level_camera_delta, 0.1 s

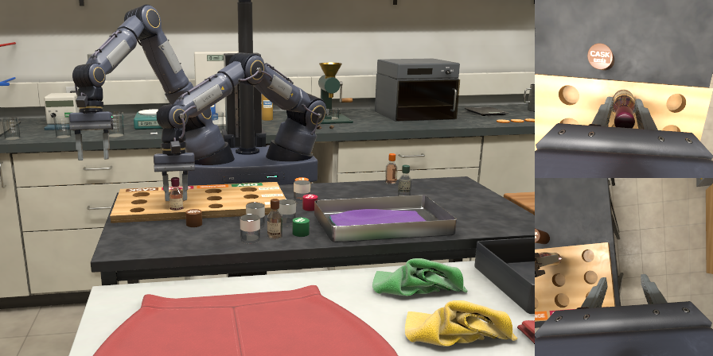R -492 380 1546, 4 97 -24, -99 0 -13, 59. L -260 492 1517, 2 99 -17, -99 0 -13, 38. Base. Camera 550, 0 28 96, 100 1 0

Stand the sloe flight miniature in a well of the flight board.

L500501500500500500521 B500500500
